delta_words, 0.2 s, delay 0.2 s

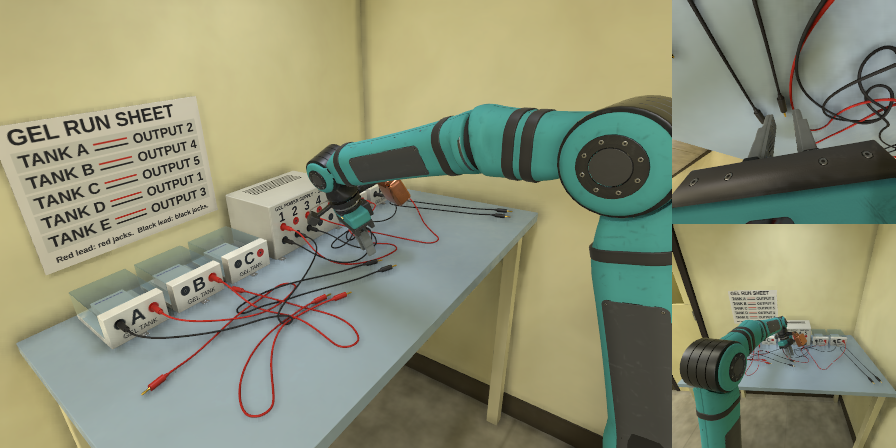R 45 455 900, 33 94 14, -38 0 92, 25. Camera 505, -3 40 92, 100 7 0

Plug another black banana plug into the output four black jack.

R down 4 near 2 tipaway 0
